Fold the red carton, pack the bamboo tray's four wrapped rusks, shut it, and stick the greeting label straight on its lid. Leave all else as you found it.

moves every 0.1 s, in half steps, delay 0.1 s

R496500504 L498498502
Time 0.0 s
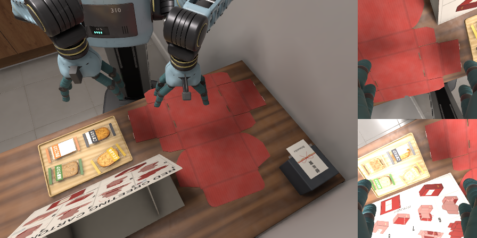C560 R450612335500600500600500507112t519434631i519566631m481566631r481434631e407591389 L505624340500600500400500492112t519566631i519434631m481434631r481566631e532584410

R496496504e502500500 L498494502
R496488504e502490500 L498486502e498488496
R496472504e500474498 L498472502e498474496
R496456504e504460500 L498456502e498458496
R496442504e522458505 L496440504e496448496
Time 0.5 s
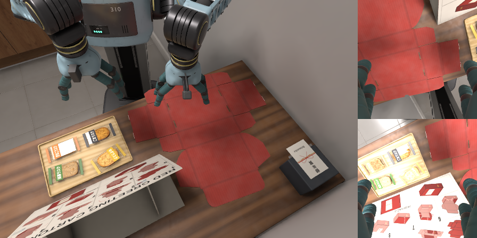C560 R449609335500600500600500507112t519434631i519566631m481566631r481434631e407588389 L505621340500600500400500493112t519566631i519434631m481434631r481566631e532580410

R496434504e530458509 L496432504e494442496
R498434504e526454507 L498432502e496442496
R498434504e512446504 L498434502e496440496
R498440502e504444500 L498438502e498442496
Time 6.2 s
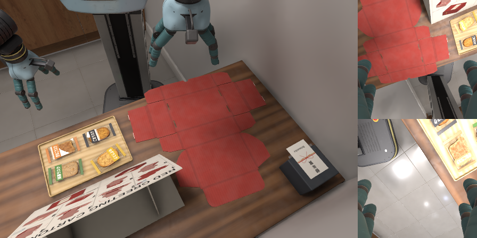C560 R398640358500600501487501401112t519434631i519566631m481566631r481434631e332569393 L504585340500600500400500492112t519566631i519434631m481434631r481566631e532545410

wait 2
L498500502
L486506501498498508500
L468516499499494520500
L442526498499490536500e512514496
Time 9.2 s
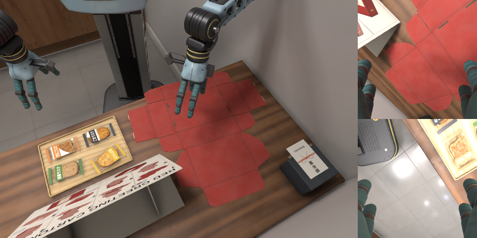C560 R398640358500600501487501401112t519434631i519566631m481566631r481434631e332569393 L515641353496597476528524593112t519566631i519434631m481434631r481566631e562581429

L525516577542474496500
L516508549528484497500
hold
hold
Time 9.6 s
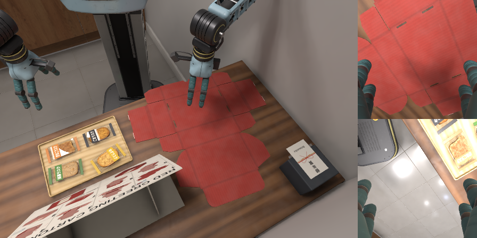C560 R398640358500600501487501401112t519434631i519566631m481566631r481434631e332569393 L519644366499600498514502599112t519566631i519434631m481434631r481566631e562582430

hold
hold
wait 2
L498498504
hold
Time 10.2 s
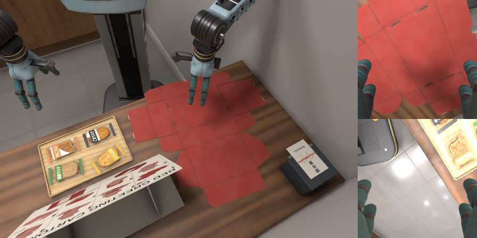C560 R398640358500600501487501401112t519434631i519566631m481566631r481434631e332569393 L520644366500600500514500599112t519566631i519434631m481434631r481566631e562582430

hold
hold
hold
B503498505
B510492517
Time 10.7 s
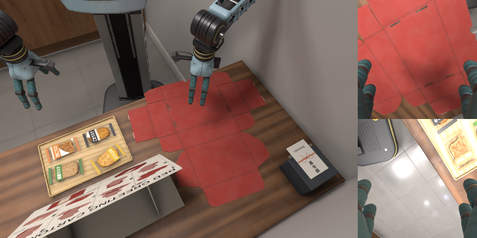C560 R398640358500600501487501401112t519434631i519566631m481566631r481434631e332569393 L519644367500600500514500599112t519566631i519434631m481434631r481566631e562582430

B520486533
B529480547
B537475558
B542472566
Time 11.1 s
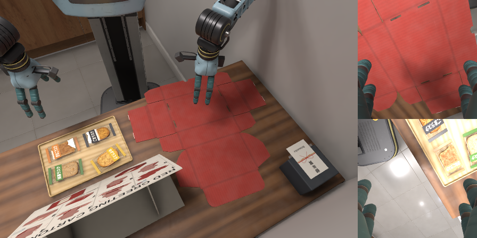C560 R402640347499600500495500400112t519434631i519566631m481566631r481434631e334569376 L523644367500600500505500600112t519566631i519434631m481434631r481566631e560582433

B545471571
B546470572
B544471569
B540474563
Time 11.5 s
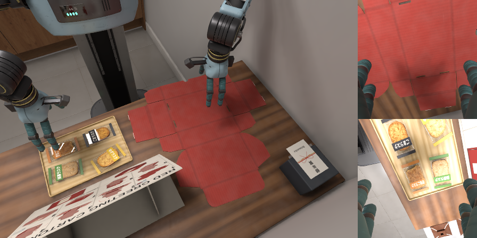C560 R418640319499600501518501402112t519434631i519566631m481566631r481434631e347569328 L531644366500600500482500598112t519566631i519434631m481434631r481566631e551582440

B533478553
B525483541
B516489526
B507495511
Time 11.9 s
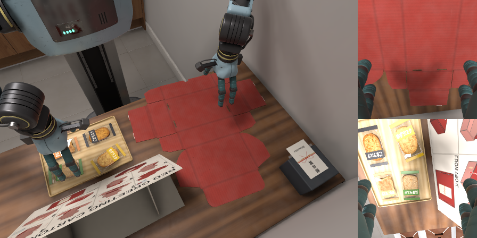C560 R431640304499600501532501405112t519434631i519566631m481566631r481434631e356568309 L536644366500600500469500595112t519566631i519434631m481434631r481566631e547582443

hold
hold
hold
hold
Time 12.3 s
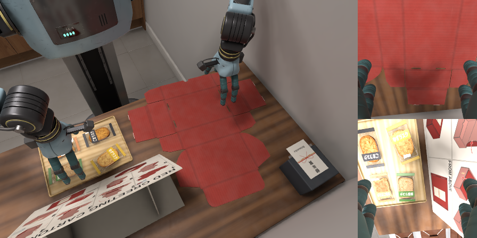C560 R432640304499600500533500406112t519434631i519566631m481566631r481434631e358568305 L537644367500600500467500594112t519566631i519434631m481434631r481566631e546582443

hold
hold
hold
hold
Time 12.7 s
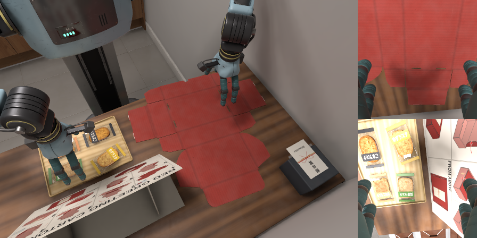C560 R433640303499600500533501406112t519434631i519566631m481566631r481434631e358569305 L537644367499600500467500594112t519566631i519434631m481434631r481566631e546582443

R505502514t500512500i500488500m500488500r500512500 L502502510t500488500i500512500m500512500r500488500
R511506526 L509504518
R520512545t500511500i500489500m500489500r500511500 L517508527t500489500i500511500m500511500r500489500
R526516563t500511499i500490499m500490499r500510499 L523512537t500489499i500510499m500510499r500490499
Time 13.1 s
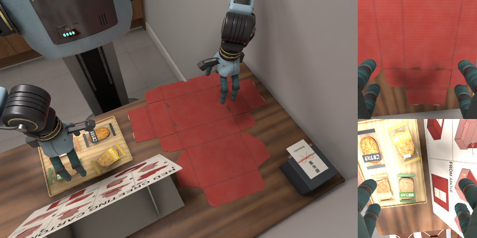C560 R433640305499600500533500406098t519444632i519558632m481558632r481442632e359568305 L537644368500600500467500594098t519557632i519442632m481442632r481558632e546583444

R535520581t500511500i500489500m500489500r500511500 L532514549t500489500i500511500m500511500r500489500
R540522597t500511500i500489500m500489500r500511500 L538518559t500489500i500511500m500511500r500489500
R544526604t500512500i500488500m500488500r500511500e582486493 L545520566t500488500i500512500m500512500r500488500
R546528610t500512500i500489500m500489500r500511500 L549524572t500488500i500511500m500511500r500489500
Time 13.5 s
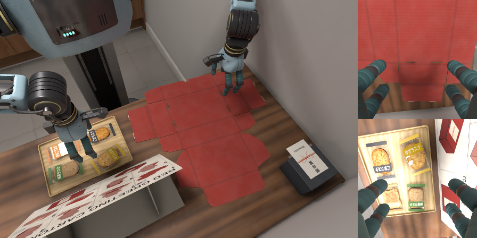C560 R439643316499600500533500406073t519457631i519545631m481545631r481455631e367567303 L542646375499600500467500594073t519544631i519454631m481454631r481546631e544586451

R548528612t500512500i500489500m500489500r500511500 L549524576t500488500i500511500m500511500r500489500
R548528614t500512500i500488500m500488500r500512500 L551526578t500488500i500512500m500512500r500488500
R548528614t500512500i500488500m500488500r500512500 L551524578t500488500i500512500m500512500r500488500
R548528614t500513500i500487500m500487500r500512500 L551524580t500487500i500513500m500513500r500488500
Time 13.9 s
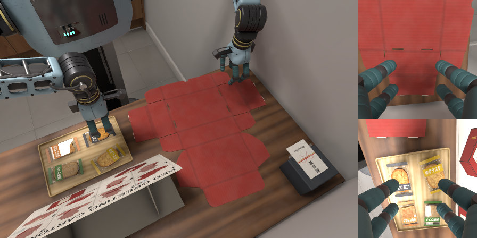C560 R447648334499600500533500406045t519472631i519532631m481532631r481467631e383566303 L551651387499600500467500594045t519528631i519468631m481468631r481533631e539591462

R548528614t500508500i500487500m500487500r500513500e617506530 L551524580t500492500i500513500m500513500r500487500e464526549
R548528614t500506500i500492500m500492500r500512500e618508540 L551528578t500494500i500511500m500511500r500489500e464526545
R548530614i500494500m500494500r500506500 L547532576i500506500m500506500r500494500
R548534612t500503499i500495499m500495499r500504499 L541540575t500497499i500504499m500504499r500496499
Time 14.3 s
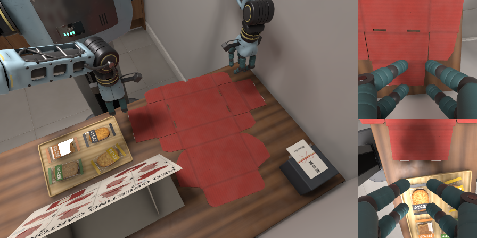C560 R455653353499600500533500406019t519484631i519518632m481518632r481482632e403567307 L560655400499600500467500594018t519516631i519482632m481482632r481518632e533595471

R542542608t500508497i500488496m500488496r500510496 L531544567t500499500
R534550601t500501500i500498500m500498500r500502500 L522548557i500501500m500501500r500498500
R521556583t500498501 L512548544r500499500
R510558564500500496500 L503544534
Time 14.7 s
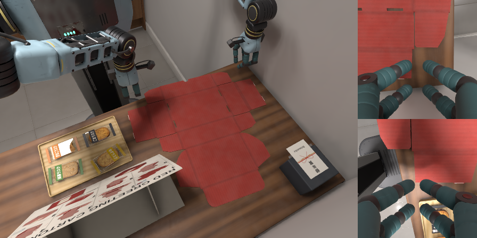C560 R463659370498600500533500406005t519490630i519510630m481510630r481489630e420571316 L566662411499600500467500594012t519514631i519486631m481486631r481515631e528597477

R504552542 L499536522500500498500
R497542526r500499500 L495528516
R497526514 L494518510
hold
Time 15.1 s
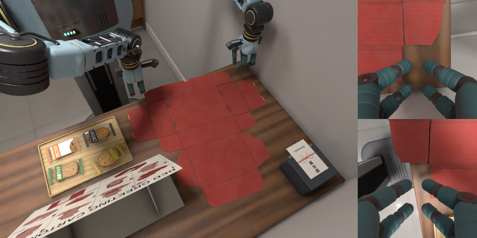C560 R464668379500600500533500406011t519486631i519513631m481513631r481487631e428576322 L567669415500600500467500594013t519514631i519486631m481486631r481514631e526598478

hold
L498498500
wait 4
R496500500
hold
hold
R496516502e506504506 L498516500e502504498
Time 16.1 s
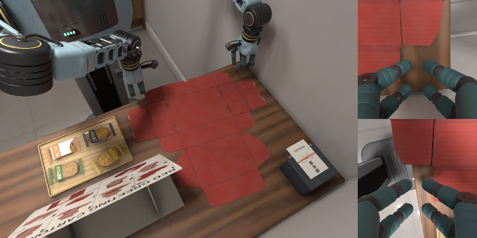C560 R464670380500600500533500406012t519486631i519513631m481513631r481486631e429577323 L566670416500600500467500594013t519514631i519486631m481486631r481514631e526598479

R496534500 L498534500e508504492
R496554500e508546502 L498554500e514496487
R496564500e502572492 L496564500e521484481
R496560500e498576490 L496560500e523480479
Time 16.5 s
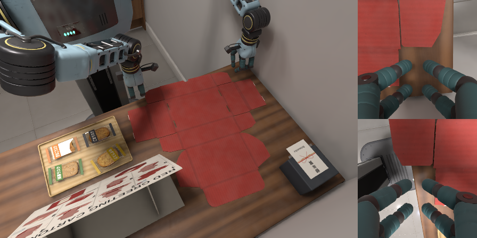C560 R464676380500600500533500406012t519486631i519513631m481513631r481486631e430583323 L567676416500600500467500594012t519514631i519486631m481486631r481514631e528597477

R496548500e496562494 L496546500e515488485
R496536500e496546496 L496534500e515486485
R496526500e496538498 L496524502
R498516502 L496514500
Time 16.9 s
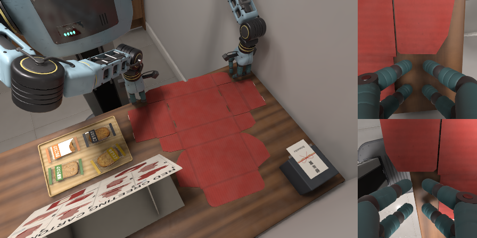C560 R464683379500600500533500406012t519486631i519513631m481513631r481486631e430591322 L566683416500600500467500594012t519514631i519486631m481486631r481514631e530595475

L498506500
hold
Ri500501500m500501500
hold
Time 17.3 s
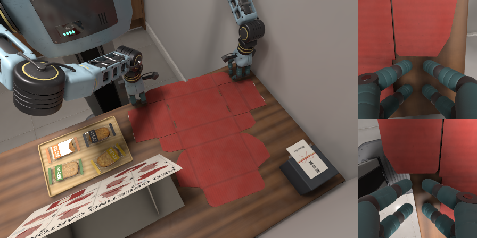C560 R464685379500600499533499406012t519486631i519513631m481514631r481486631e429593322 L566685416500600500467500594012t518514631i519486631m481486631r481514631e531594474

hold
R504502504 L492502498t500499500
R510500506e498520500 L486500497
R514500507m500501501e498528502 L482500495
R514498505e498526502 L480498495
R508494504i500502501e498514500 L484492497
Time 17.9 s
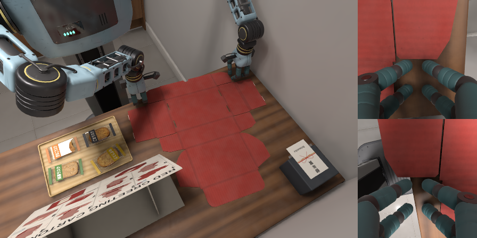C560 R465685380500600499533499406012t519486631i519513630m481514631r481486631e429596322 L565685415500600500467500594011t518513631i519486631m481486631r481514631e531595474

R506486504m500502501 L488486498
R508478504 L488478498t501501500
R508472504m500501500 L486472499
R510468506i500501501m500499500 L484468497
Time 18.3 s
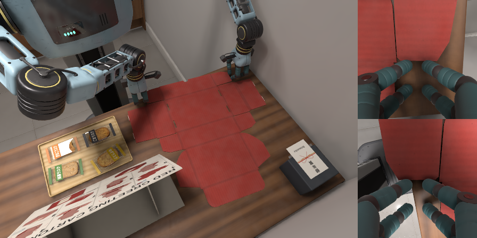C560 R465683380499600499533500406012t518486631i519514631m481515632r481486631e428597322 L565683415501600500466500594011t518513631i519486631m481486631r481514631e530595475

R514466505 L480468495
R518464507 L478466493
R522464509 L474466493t501501500
R526464511 L470468491i500499500
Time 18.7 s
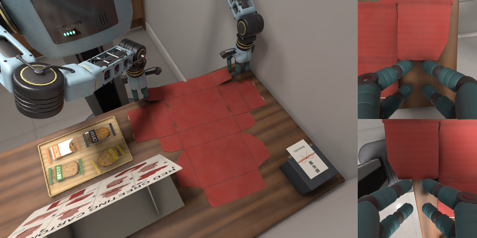C560 R466678380499600499533500405012t518486631i519514631m481514631r481486631e428595321 L563678415501600500466500594011t518514631i519486631m481486631r481514631e528594477

R530466511 L468470491
R533468513t501500500 L466470491
R535470513 L462472489
R537476515i500502501 L460476488
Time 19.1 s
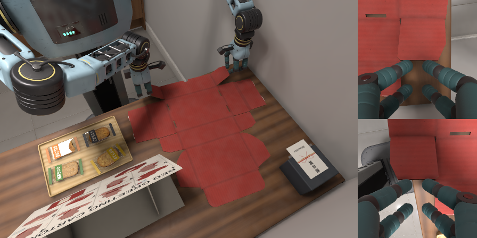C560 R471672382500600500533500406012t518486631i519514631m481514631r481486631e430592323 L559672413500600500467500594011t519514630i519486631m481486631r481514631e526594479

R537480515 L460480488
R537484515 L460484488t500502501
R530488511 L466486491
R502486502502500494500t500499500e498488496 L494484500498500506500e494508504
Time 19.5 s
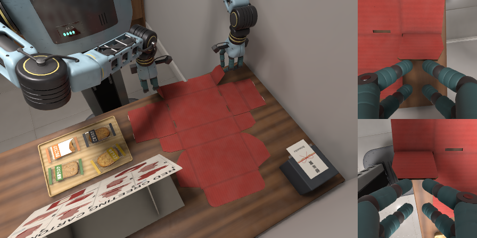C560 R477668384500600500533500406011t519486631i519514631m481514631r481486631e433592326 L553668411500600500467500594011t519514631i519486631m481486631r481514631e525594480

R468486489504500490500e475478467 L526482511496500510500t500502501i500499501
R437496478505500486500 L557496522495500514500
R419516473505500486500i500500499 L573516527495500514500t500499500
R421544475506500488500i500499499 L571544525496500512500i500501500
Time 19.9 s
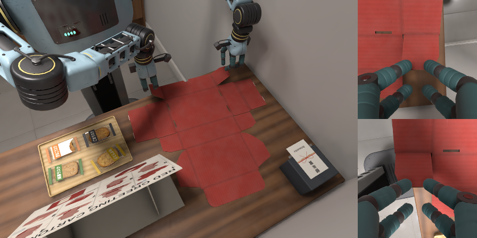C560 R473667383506600502533500406014t519485631i519515632m481514631r481486631e427589320 L557667413494600498467500594014t519516632i519485631m481486631r481514631e525596479

R435566480504500492500 L561564522
R462576489504500494500 L535576515498500506500
R486572499504500492500 L510572506496500508500
R510548508505500486500 L484548499495500514500
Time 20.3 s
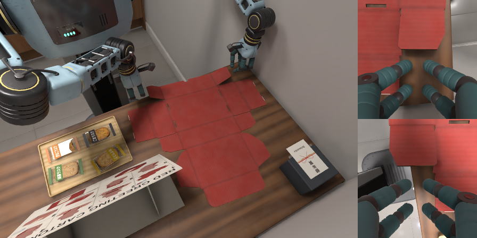C560 R464675379511599504533500406013t519485631i519514631m481514631r481486631e423593316 L566675415489599496467500594012t519514631i519486631m481486631r481514631e529595475

R529520513507500480500e500516502 L466520491493500518500
R543490516509500472500e498506500 L451488486491500524500
R553470520511500468500e496498496 L441468480489500530500
R561460524513500465500e496500496 L433458479487500535500
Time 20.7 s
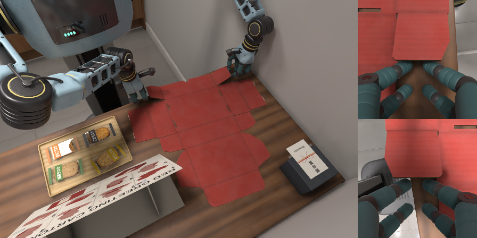C560 R469680381523597508533500406013t519485631i519514631m481514631r481486631e422596315 L561680414477597492467500594012t519514631i519486631m481486631r481514631e531594474

R567460523511500466500t500501500e502506504 L427460475487500533500
R573472527509500476500e517508515 L423472475491500524500e488508510
R577486529e531512531 L419486473
R577506529502500494500e540516541 L419506473
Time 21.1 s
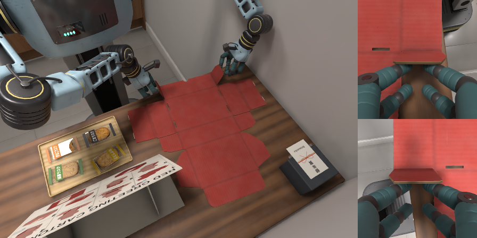C560 R479675385537592513533500406012t519486631i519514631m481514631r481486631e422597316 L551675410463592487467500594012t519514631i519486631m481486631r481514631e530595475

R573520527 L423520475
R559530522e527540539 L435532480e510488492
R545534516e515550531 L447534484
R528530511e507544522 L464530489
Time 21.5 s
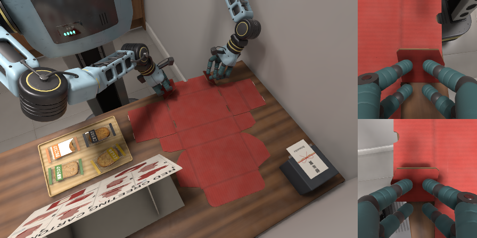C560 R492678390539591514533500406012t519486631i519514631m481514631r481486631e429603324 L538678406460591486467500594012t519514631i519486631m481486631r481514631e530594475

R518522507 L476520493
R508512506 L486512497
Rm500501500
hold
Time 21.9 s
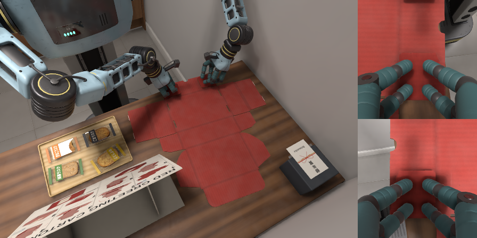C560 R496681391539591514533500406012t519486631i519514631m481513631r481487631e430606326 L534681404460591486467500594012t519514631i519486631m481486631r481514631e531594474

hold
R496482498500500500500r500499500 L500482502500500500500
R494458494500500502500 L504458500502500498500
R489424484498500506500 L516424495502500494500
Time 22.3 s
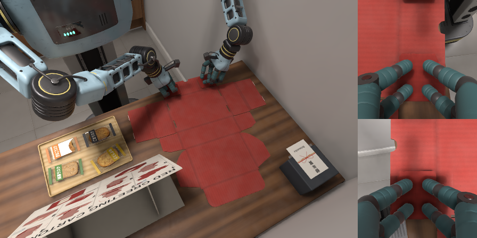C560 R496680391539591514533500406012t519486631i519514631m481514631r481486631e430605325 L534680404461591486467500594012t519514631i519486631m481486631r481514631e530594475

R483404471496500512500e491444474 L528402487504500488500
R480408441493500518500e481438465 L549406464507500482500
R478426407491500524500e470442459 L570424439509500476500
R477452379491500528500e462456457 L589450417511500472500
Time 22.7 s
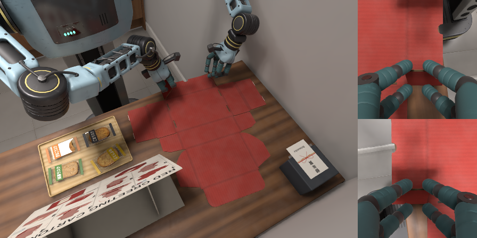C560 R493666385533594511533500406012t519486631i519514631m481514631r481486631e427596320 L540666401467594488467500594012t519514631i519486631m481486631r481514631e531593474

R479472365491500530500e460464459 L596470404509500472500
R477492359489500528500 L600492402509500472500
R473508361489500526500 L603508406509500472500
R469526365491500524500 L603526410507500474500
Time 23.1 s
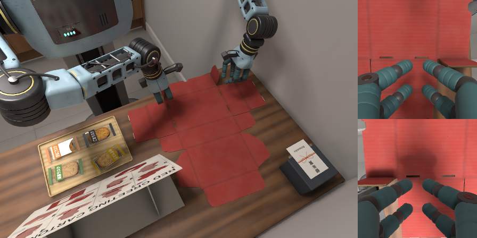C560 R490662363518598506533500406012t519486631i519514631m481514631r481486631e420592313 L556662387481598494467499594012t519514631i519486631m481486631r481514631e541591458

R465542369493500522500 L603540416505500476500
R463554377493500520500 L599552424505500480500e529496379
R466554385493500516500 L593554430505500482500
R468546407495500514500 L578546443503500484500
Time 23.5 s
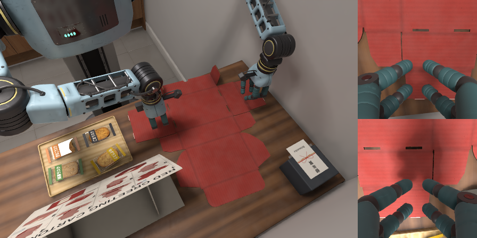C560 R485669342506600503533501406012t519486631i519514631m481514631r481486631e414594309 L573669373492600498467499594012t519514631i519486631m481486631r481514631e547590438

R475536429 L558536458501500486500
R482522459496500506500 L535520477
L518510489
L506502498500500496500
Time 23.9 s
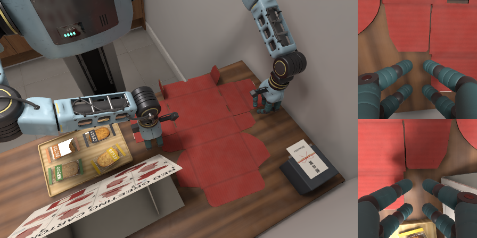C560 R481675331500600501533501406012t519486631i519514631m481514631r481486631e411596308 L582675366498600500467499594012t519514631i519486631m481486631r481514631e548592429

hold
hold
hold
R498520500 L498520502
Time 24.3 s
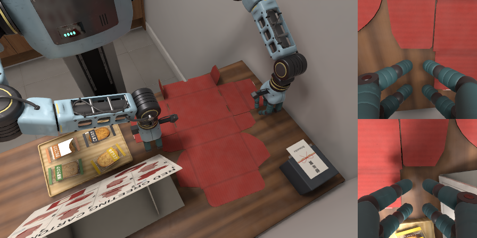C560 R481675330500600500533500406012t519486631i519514631m481514631r481486631e411596308 L584675366500600500467500594012t519514631i519486631m481486631r481514631e548592428

R498540502 L498540502
R498550502 L498550502
R498546502 L498546502
R498534500 L498532502
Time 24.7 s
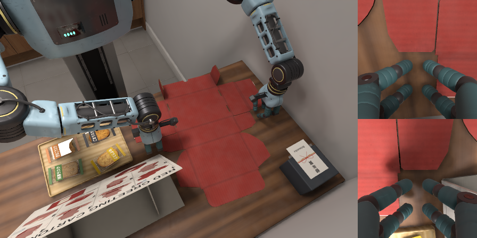C560 R481682330500600500533500406012t519486631i519514631m481514631r481486631e412600309 L584682366499600500467500594012t519514631i519486631m481486631r481514631e547595426

R498522502e506508506 L496520500
R504510502 L490510500
R510504506 L484502497
R512500506 L484500497
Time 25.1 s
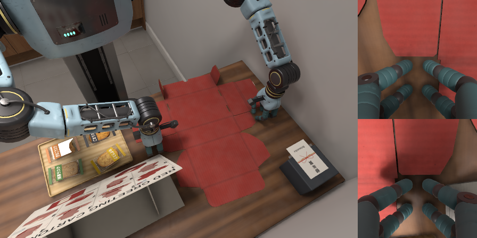C560 R481685330500600500533500406012t519486631i519514631m481514631r481486631e413601310 L583685366500600500467500594012t519514631i519486631m481486631r481514631e547596425

R510500506t500499500 L488498496
R510500506 L496498500
R512500506 L502498502i500499500
R518500509 L508498504
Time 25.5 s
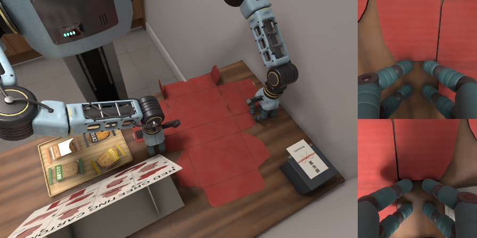C560 R483685331499600500533500406012t518486631i519514631m481514631r481486631e415601311 L583685366500600500467500594012t518514631i519486631m481486631r481514631e547596425

R522500511t500499501 L512498508
R525500513 L514498507
R522500511i500501501 L512498506t500500499
L506498504
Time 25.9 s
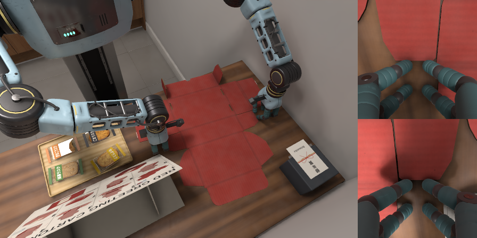C560 R487685332499600500533500406011t518486631i519514631m481514631r481486631e418602313 L586685367500600500467500594012t518514631i519486631m481486631r481514631e547596425

R508500508
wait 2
R504502506 L492500498t500500501
R506500506 L490498496i500500499
R506496506 L490494496
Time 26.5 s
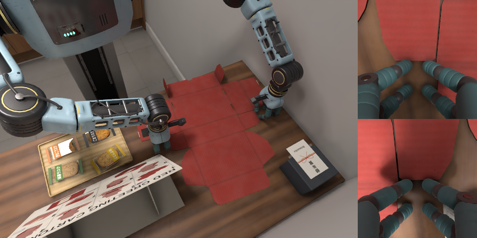C560 R487685332499600499533500405011t518486631i519514631m481514631r481486631e419602314 L587685368500600500466500594012t518514631i519486631m481486631r481514631e547596425

R506488506 L490486496
R506480506t501498500 L488478496
R508472508 L486472497t501501500
R510466508 L482468495i500501500
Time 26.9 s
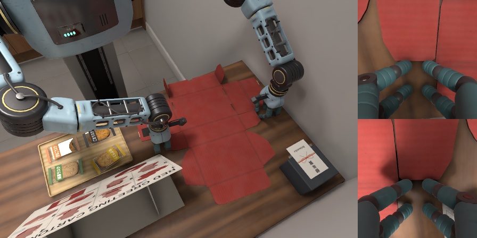C560 R488683332499600499532500405012t518486631i519514631m481514631r481486631e419601314 L587683368501600500466500594012t518513631i519485631m481486631r481514631e547595426

R512464510 L480466495
R516462509t501499501 L476466493e502482504
R520464511i500502500 L474466491i500501501
R525464513t501500501 L470468489
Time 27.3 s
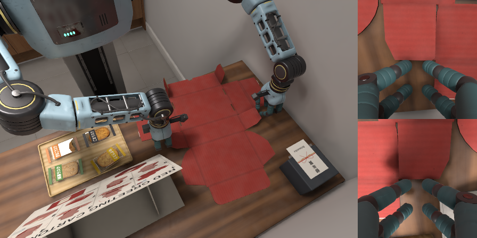C560 R489678333499600499533500405012t518485631i519513631m481514631r481486631e419599314 L585678367501600500466500594012t518514631i519486630m481486631r481514631e548593428

R529468513502498498500 L466470489
R533470513 L464472489
R535472513t501499500 L460474488
R537476515e533490527 L458478488
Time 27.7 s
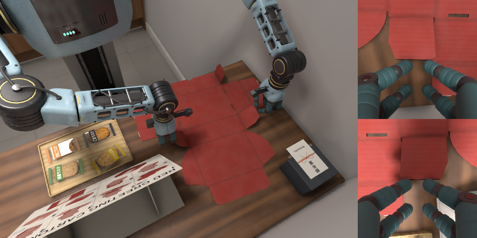C560 R493671335500600500533500406012t519486632i519514631m481514631r481486631e422597316 L581671365501600499466501594012t518514631i519486631m481486631r481514631e548590430

R537480515 L456484488
R537486515 L458490488
R531488513i500501501 L464492491i500499501
R502486502502500494500 L492490500500500506500
